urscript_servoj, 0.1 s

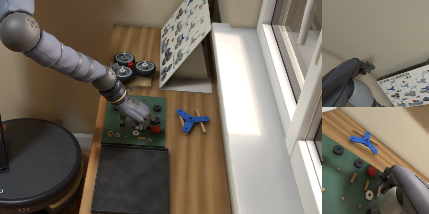R joints -6 77 -41 100 10 -32 86, 393 -487 789, 0 0 -100, 94 -34 0, 19, tips 17 23 106, 17 71 107, 6 43 74, -10 40 66, -21 39 59. L joints 87 -7 -36 71 26 -115 41, 610 -23 1313, 0 0 -100, -100 0 0, 96, tips 15 12 123, 21 -106 124, 4 -106 125, -13 -107 122, -28 -104 102. Torso joints 783. Camera 111 -1605 1815, 24 74 -63, 97 -24 8
servoj([-0.1034, 1.3463, -0.7081, 1.7454, 0.1718, -0.5539, 1.5077]) # right
rq_move(205) # right
set_thumb([0.017, 0.023, 0.106]) # right
set_index([0.017, 0.071, 0.107]) # right
set_middle([0.006, 0.043, 0.074]) # right
set_ring([-0.010, 0.040, 0.066]) # right
set_little([-0.021, 0.039, 0.059]) # right
servoj([1.5184, -0.1149, -0.6368, 1.2478, 0.4526, -2.0088, 0.7188]) # left
rq_move(0) # left
set_thumb([0.015, 0.012, 0.123]) # left
set_index([0.021, -0.106, 0.124]) # left
set_middle([0.004, -0.106, 0.125]) # left
set_ring([-0.013, -0.107, 0.122]) # left
set_little([-0.028, -0.104, 0.102]) # left
set_torso([0.783])

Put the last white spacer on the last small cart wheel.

servoj([-0.0994, 1.2840, -0.7134, 1.6853, 0.1390, -0.5358, 1.4911]) # right
rq_move(203) # right
set_thumb([0.017, 0.023, 0.107]) # right
set_ring([-0.010, 0.040, 0.065]) # right
